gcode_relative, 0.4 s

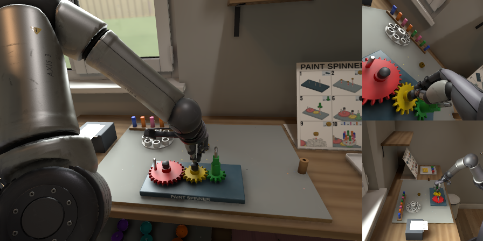R 315 -408 87, 1 -1 -100, 80 -60 2, 0, tips 14 36 103, 20 45 106, 5 44 105, -8 34 55. Base. Camera -146 -245 435, 87 -25 -43, -30 -95 -6

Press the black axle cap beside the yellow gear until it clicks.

G91 G1 X-0.5 Y0.8 Z-1.9 A0.0 B0.0 C0.0 S35.8
M100 (thumb) -1.1 -26.6 -0.5
M100 (index) 0.5 16.3 -0.3
M100 (middle) 0.1 16.8 0.3
